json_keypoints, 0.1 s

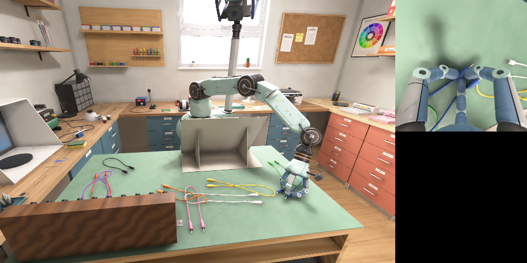R 616 274 826, 27 -36 -89, -41 -88 23, 11, tips 0 -14 133, 12 7 132, -11 7 133. Base. Camera 1142 -177 1339, -92 12 -38, 13 99 1
{"arm": {"points": [583.0, 316.6, 933.2, 622.3, 287.6, 822.5, 609.5, 260.1, 829.6], "thumb": [0.0, -13.8, 132.6], "index": [12.4, 7.3, 131.8], "middle": [-10.7, 6.6, 132.8]}, "base": [0.0, 0.0, 0.000]}

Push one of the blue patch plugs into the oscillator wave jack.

{"arm": {"points": [583.0, 316.1, 941.3, 619.5, 282.3, 831.6, 611.4, 264.7, 836.2], "thumb": [0.0, -7.1, 128.5], "index": [5.5, 2.8, 126.7], "middle": [-0.5, 0.0, 126.2]}, "base": [0.0, -0.1, 0.000]}
